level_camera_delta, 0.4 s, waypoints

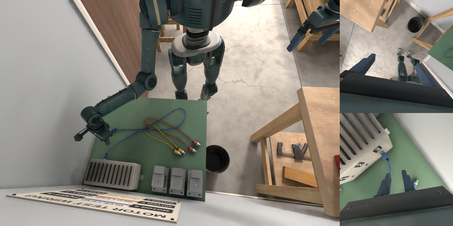R -407 743 181, -16 95 -27, -85 0 52, 30. L 453 468 456, 0 100 0, -97 0 -22, 110. Base. Camera 838, -9 91 39, 99 10 0

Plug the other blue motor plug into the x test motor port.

R509512572500572501500 L500499500500500500500
